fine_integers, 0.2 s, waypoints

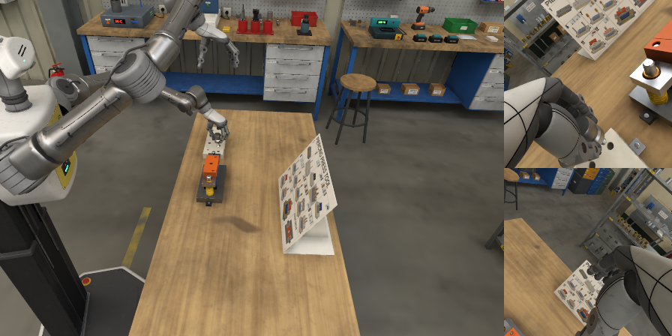R 659 130 573, 0 0 -100, 100 0 0, 104, tips 9 -10 133, 25 112 135, 7 113 135, -11 113 131. L 685 354 108, 1 0 -100, -87 50 0, 24, tips 15 -29 134, 26 -70 136, 6 -69 135, -11 -44 66. Base. Camera 495 -1002 1031, 20 75 -63, 97 -24 3
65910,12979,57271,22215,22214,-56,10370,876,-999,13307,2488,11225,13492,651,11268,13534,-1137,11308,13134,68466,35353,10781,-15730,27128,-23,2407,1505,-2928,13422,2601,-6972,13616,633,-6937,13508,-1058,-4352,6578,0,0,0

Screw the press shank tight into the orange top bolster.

65879,12957,57274,22220,22218,-43,10370,877,-993,13309,2491,11222,13493,654,11266,13535,-1140,11305,13136,67842,33345,16061,-15734,27164,-5,907,1705,-5028,12822,2401,-5672,13216,584,-6064,13111,-1058,-4452,6278,-2,-1,-1
